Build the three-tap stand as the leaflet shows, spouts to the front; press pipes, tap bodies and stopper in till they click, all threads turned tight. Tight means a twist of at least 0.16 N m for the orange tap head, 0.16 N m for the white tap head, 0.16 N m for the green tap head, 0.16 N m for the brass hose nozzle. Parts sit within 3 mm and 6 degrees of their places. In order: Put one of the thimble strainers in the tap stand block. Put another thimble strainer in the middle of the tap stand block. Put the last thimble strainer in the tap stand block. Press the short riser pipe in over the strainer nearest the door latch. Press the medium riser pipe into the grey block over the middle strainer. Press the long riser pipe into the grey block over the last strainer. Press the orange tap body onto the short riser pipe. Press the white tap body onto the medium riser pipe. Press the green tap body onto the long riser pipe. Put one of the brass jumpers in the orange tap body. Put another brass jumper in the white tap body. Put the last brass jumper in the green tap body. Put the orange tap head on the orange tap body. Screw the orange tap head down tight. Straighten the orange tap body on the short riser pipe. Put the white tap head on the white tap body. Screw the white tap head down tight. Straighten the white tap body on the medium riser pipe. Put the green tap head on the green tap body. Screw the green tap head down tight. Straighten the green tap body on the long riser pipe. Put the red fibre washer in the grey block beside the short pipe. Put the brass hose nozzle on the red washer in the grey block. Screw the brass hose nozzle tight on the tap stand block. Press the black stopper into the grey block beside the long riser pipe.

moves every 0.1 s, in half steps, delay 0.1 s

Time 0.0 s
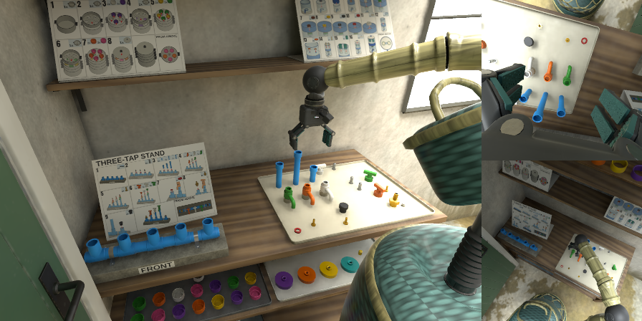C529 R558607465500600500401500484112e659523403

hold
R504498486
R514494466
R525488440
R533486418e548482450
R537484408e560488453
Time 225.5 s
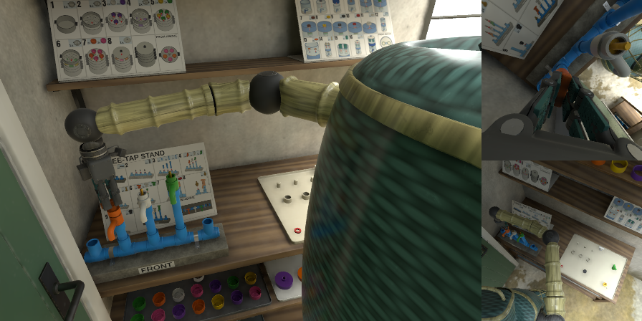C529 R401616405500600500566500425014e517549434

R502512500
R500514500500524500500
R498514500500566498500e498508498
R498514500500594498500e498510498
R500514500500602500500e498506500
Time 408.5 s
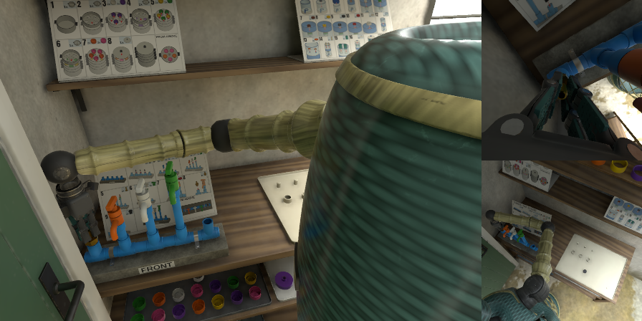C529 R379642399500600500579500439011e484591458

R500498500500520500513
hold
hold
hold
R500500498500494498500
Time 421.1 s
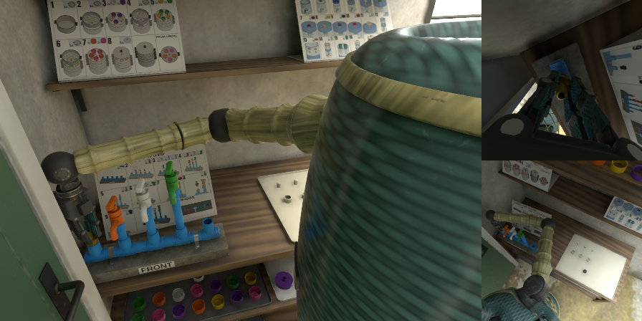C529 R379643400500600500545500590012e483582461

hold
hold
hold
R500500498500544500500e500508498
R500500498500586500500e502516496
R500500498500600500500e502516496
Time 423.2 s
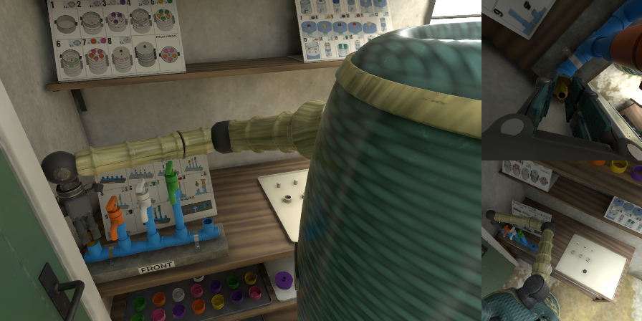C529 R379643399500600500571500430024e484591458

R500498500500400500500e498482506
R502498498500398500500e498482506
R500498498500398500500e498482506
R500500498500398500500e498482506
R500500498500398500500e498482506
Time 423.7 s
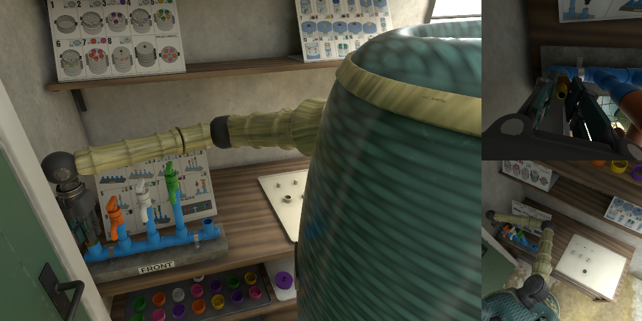C529 R379643399500600500600500506024e484587459

R500498498500396500500e498482506
R500496500500398500500e500484506
R502500500500406500500
R500500500500440500500e498490502
hold
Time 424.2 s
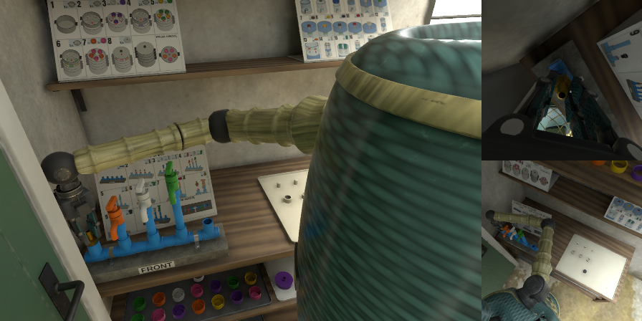C529 R379643399500600500553500585024e483582461

hold
R500498498500500500476
hold
hold
hold
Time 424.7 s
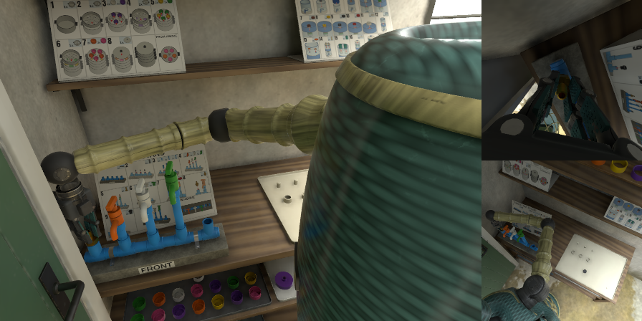C529 R379643400500600500545500590012e483582461

R500500498500508500500
R500500500500544500500e504508500
R500500500500582502500e504514498
R500502498500598500500e504518496
R500502498500602500500e502518494
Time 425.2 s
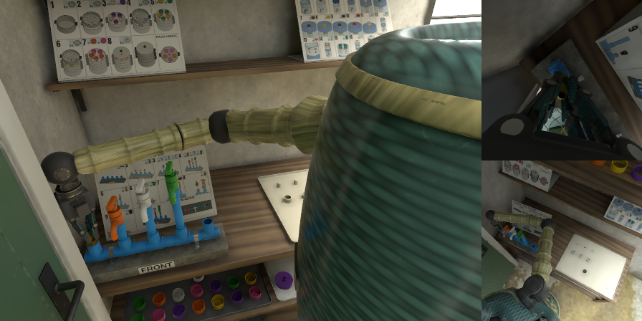C529 R379643400500600500571500571011e483584461

R500502498500602500500e504518496
R500502498500602500500e504518496
R500502498500602500500e504520494
R500502498500602500500e504520494
R500502498500602500500e504520494
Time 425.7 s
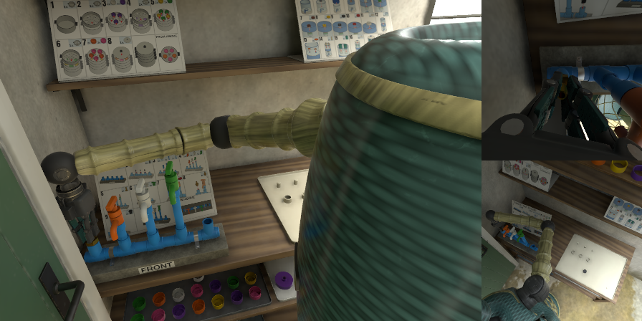C529 R379643400500600500596500473011e484589459

R500502498500596500500e504520494
R500500500500560500500
R500500500500522500513
hold
hold
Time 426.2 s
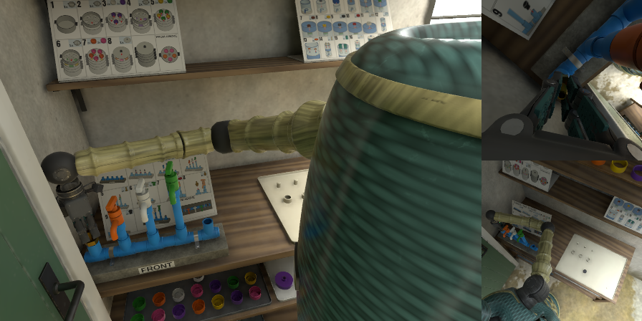C529 R379643400500600500567500426019e484592458

R500498498
R500498498500492500500
R500498498500456500500e498494502
R500498500500418500500e498488504
R500498500500400500500e498482506
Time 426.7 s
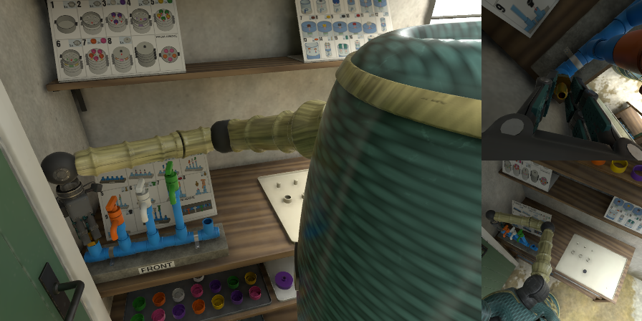C529 R379643399500600500577500436024e484591458

R502500498500398500500e498480506
R500500498500398500500e498482506
R500498498500398500500e498482506
R500498498500398500500e500484506
R500498498500398500500e500484506
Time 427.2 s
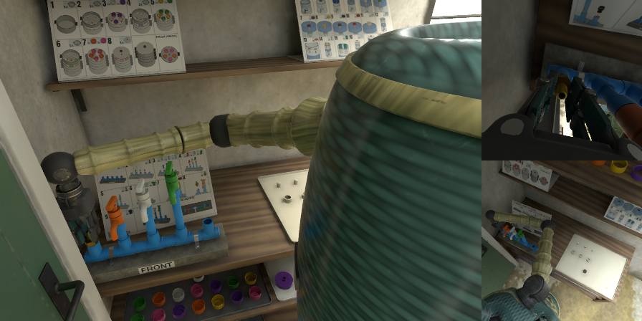C529 R379643400500600500594500535024e483585460

R500500498500398500500e500484506
R502500500500404500500
R500498500500440500500e500488504
hold
hold
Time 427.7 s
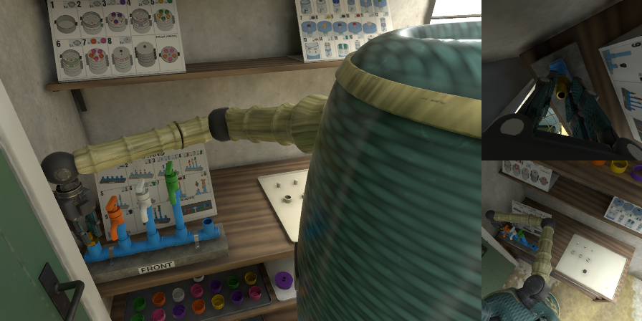C529 R379643400500600501546500589024e483582461

R500500500500500500476
hold
hold
hold
hold
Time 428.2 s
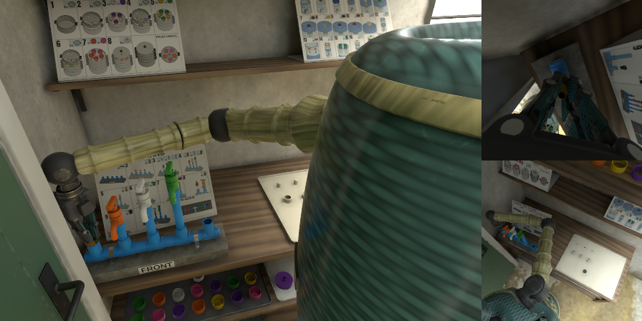C529 R379643400500600500545500589011e483582461

hold
R500500498500544500500e502508498
R500500498500586500500e502516496
R500500498500600500500e504518496
R500500500500602500500e504518496
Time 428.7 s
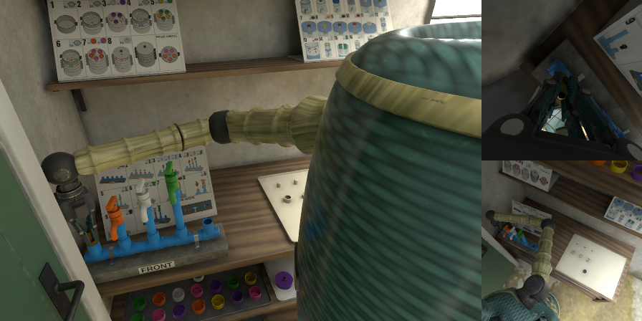C529 R379643400500600500583500556011e483585460

R500500500500604500500e504518496
R500500500500602500500e502518494
R500500498500602500500e502518494
R500500498500602500500e502518494
R500500498500602500500e504520494
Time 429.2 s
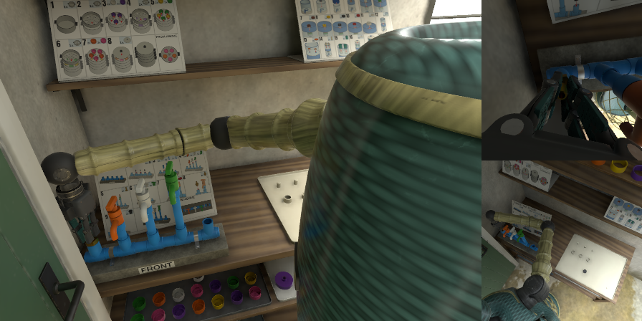C529 R379643399500600500596500473011e484588459

R500500500500596500500
R500500500500560500500e502510496
R500498500500522500513
hold
hold
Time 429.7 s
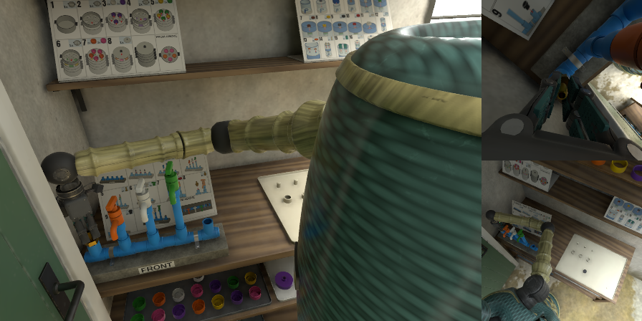C529 R379643400500600500567500425022e484592458

hold
R500500498500492500500
R500500498500456500500e500492504
R500498498500418500500e498486506
R500498498500400500500e498482506
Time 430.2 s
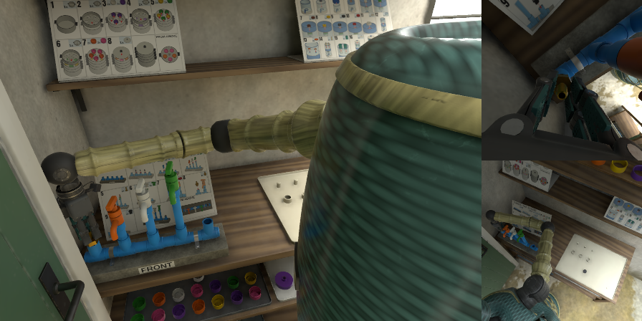C529 R379643400500600500582500443024e484591458

R502500498500398500500e498482506
R500498500500398500500e498482506
R500498500500398500500e498482506
R500498498500398500500e500482506
R500500498500398500500e500484506
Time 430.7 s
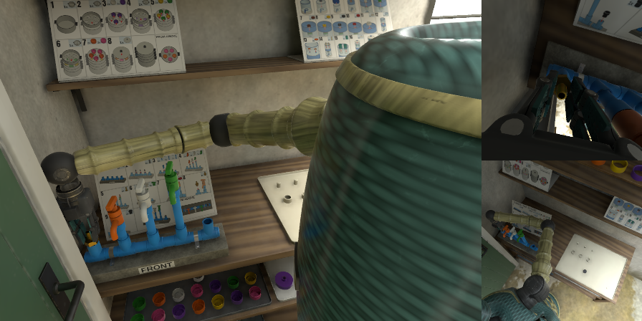C529 R379643400500600500594499535024e483586460

R500498498500398500500e500484506
R502500498500404500500
R500498500500440500500e500490504
hold
R500500498498498500500
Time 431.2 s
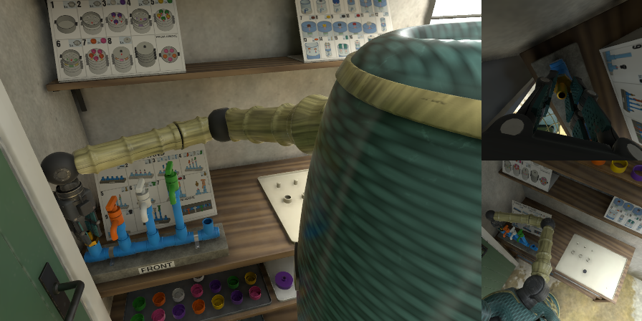C529 R379643400500600501545499589024e483582461

R500500498498500500476
R502500500500500500500
hold
hold
R500498498500508500500
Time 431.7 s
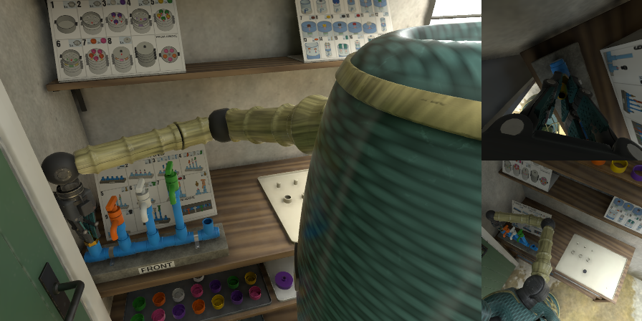C529 R379643400500600500545500590011e483582461

R500500498500544500500e502508498
R500500498500582500500e502514496
R500500498500598500500e502514496
R500500500500602500500e502518494
R500500500500602500500e502520494
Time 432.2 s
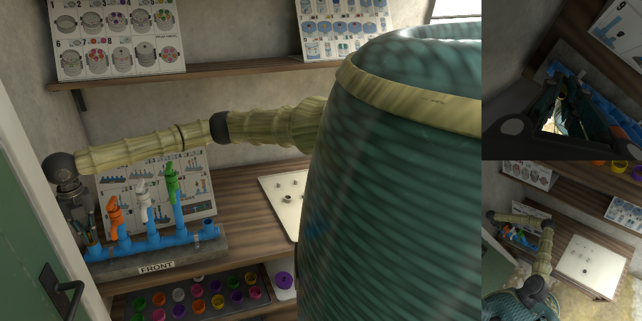C529 R379643400500600500592500539011e483585460

R500500500500602500500e502518494
R500500498500602500500e502518494
R500500498500604500500e502518494
R500500498500604500500e500520492
R500500500500598500500
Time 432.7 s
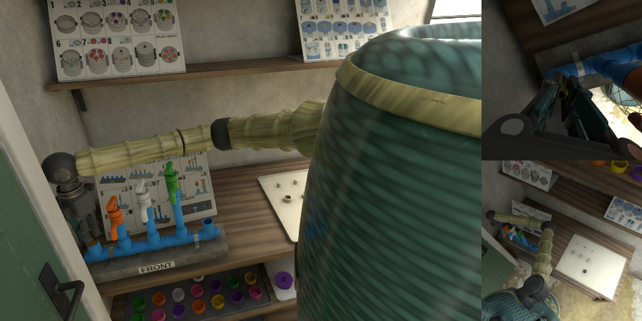C529 R379643399500600500590500456012e484589459

R500500500500564500500e502512496
hold
hold
hold
R500500500500500500517
hold
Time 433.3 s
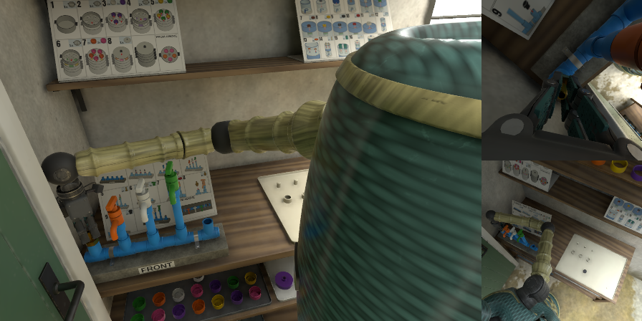C529 R379643399500600500567500426011e484592458

hold
R500500498
hold
hold
hold
R502472498
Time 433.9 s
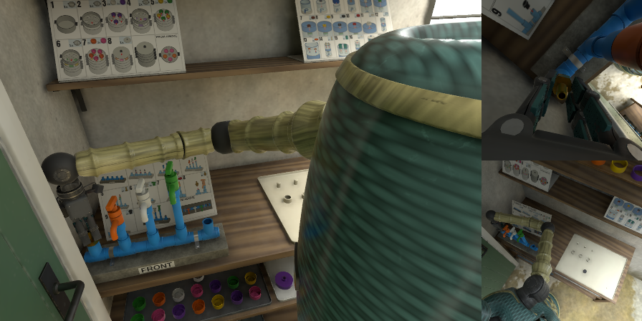C529 R379643400500600500567500426028e484592458

R502442498
R502420500e492446516
R506412500500502500500e492442516
R512400502500504498500e496432520
R520396504500506498528e502428524
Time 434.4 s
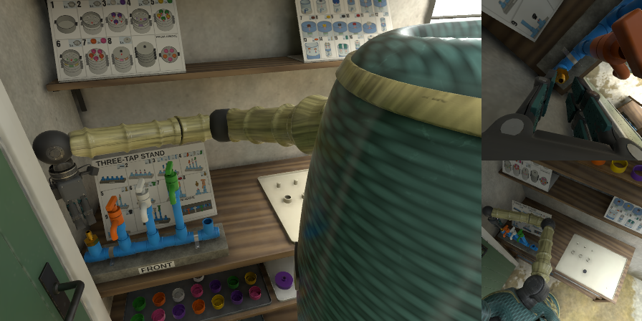C529 R380623400500600500566500425028e483578462

R532396508500508500500e514424530
R540406508500510500500e524428532
R528442506
hold
R498502498
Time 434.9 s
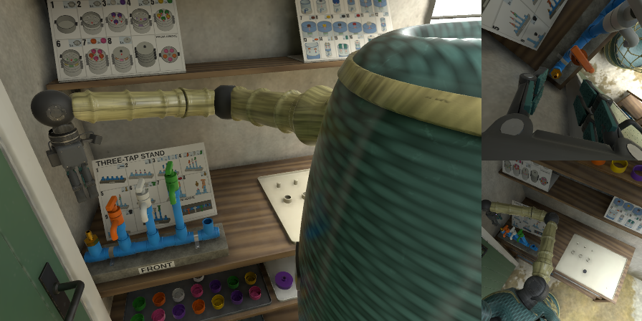C529 R387604402499600501562501421056e486565468

hold
hold
hold
hold
hold
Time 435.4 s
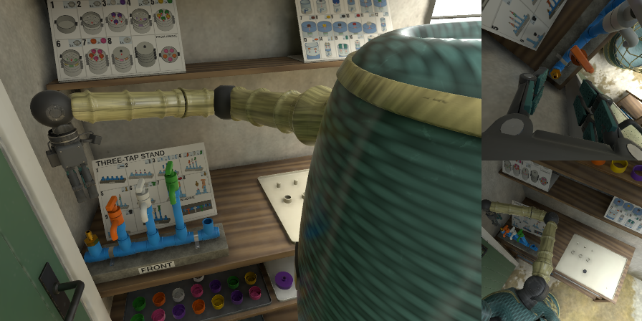C529 R387604402500600500562500421056e486565468

hold
hold
R502500500500502500500
R502500500 B500500502
R502500502 B500500504
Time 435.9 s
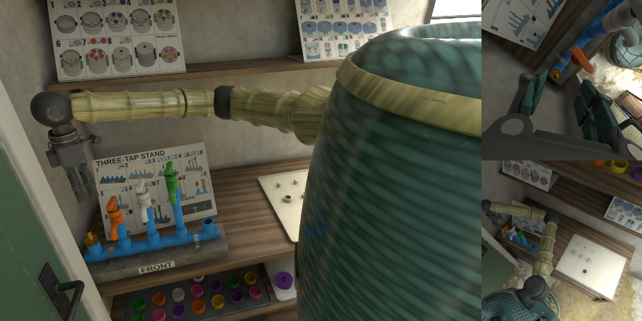C529 R387604402500600500561500421056e486565468

R504498504 B500500506
R506498508500502500500 B500500508
R508498512 B500500510
R510500518500502500500 B500500512
R514500522500504500500 B500500513
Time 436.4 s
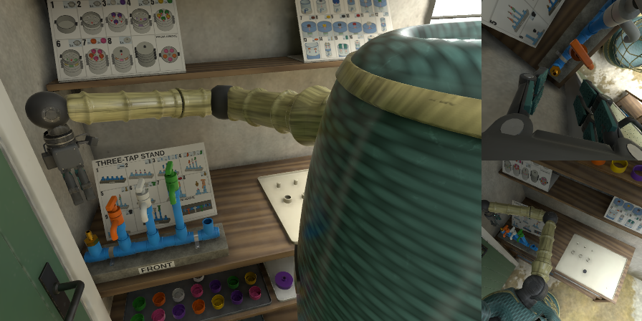C529 R385604399500600500563500422056e484564467

R516500526500504500500 B500500514
R518498530500506500500e526502516 B500500516
R520498532500506500500e530504518 B500500518
R522500534500506500500 B500500519
R522500540500506498500 B500500520
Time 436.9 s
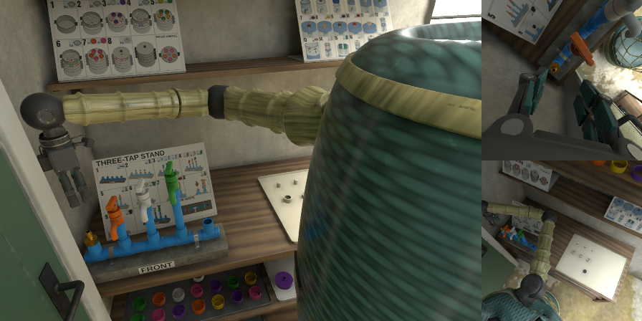C529 R384604397500600500563500423056e481564467

R524498544500508498500 B500500521
R528498548500508500500e542496526 B500500522
R530500550500508500500e546496528 B500500523
R530500550502508500500e546494528 B500500524
R530498552502508500500e550492530 B500500524
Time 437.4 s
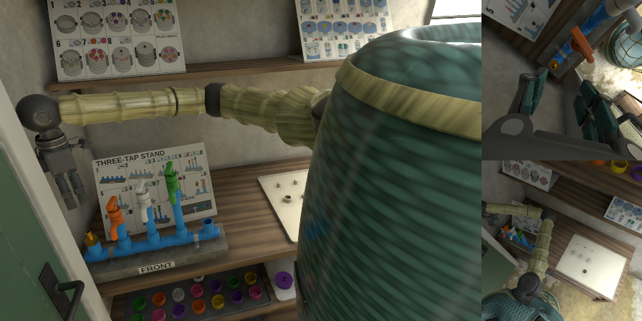C529 R383604395500600500564500423056e479562467

R531498554500510500500e548492528 B500500524
R531498556500510500500e552492530 B500500524
R531500558500508500500 B500500524
R531500558500508498500 B500500524
R531498556500510498500 B500500523
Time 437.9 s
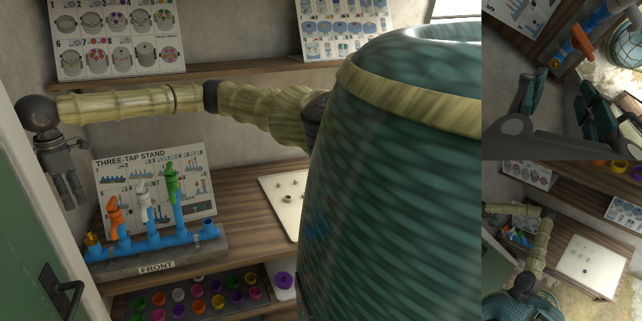C529 R383604394500600500565500424056e477559468

R531498556500510500500 B500500522
R531498556500510500500 B500500522
R531498554500508500500 B500500521
R530498550500508500500 B500500520
R528498548500508500500e546494522 B500500519
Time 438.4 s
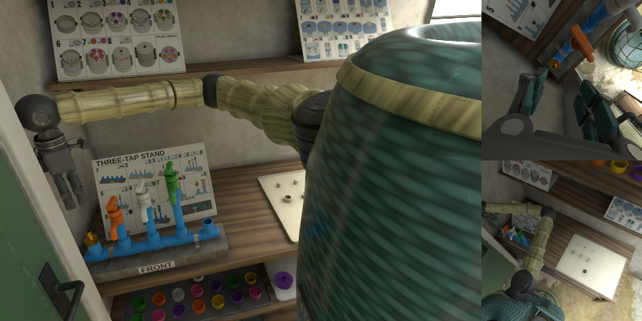C529 R383604395500600500564500423056e478554469

R526498546500508500500 B500500518
R526500546500508500500 B500500516
R524500542500506500500 B500500514
R524500538502506498500 B500500513
R522498534502506498500 B500500511
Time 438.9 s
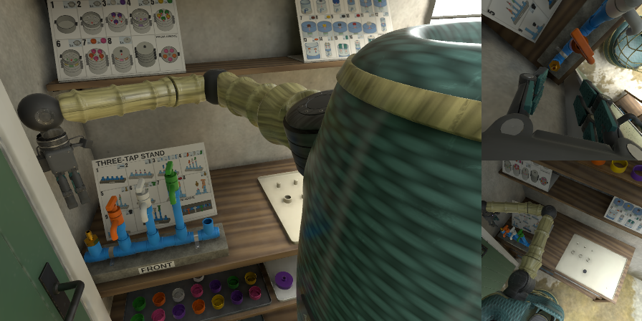C529 R384604396500600500564500423056e479552470

R518498530500506500500 B500500509
R516498528 B500500507
R514498522500504500500 B500500505
R510498516 B500500503
R508500512500502500500
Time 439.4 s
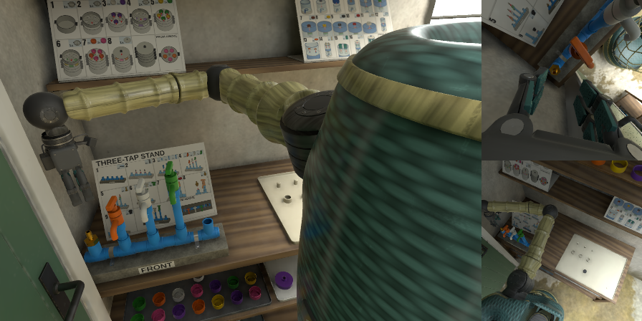C529 R385604399500600500562500422056e482549471

R506500508
R506498506
R504498504
R502498502500502500500
hold
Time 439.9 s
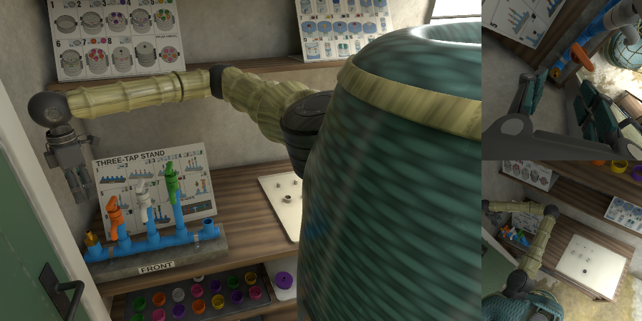C529 R386604401500600500562500422056e484548472

hold
hold
R514484502500504500500
R532470506500508500500
R554460513500514500500
R572460517500518500500
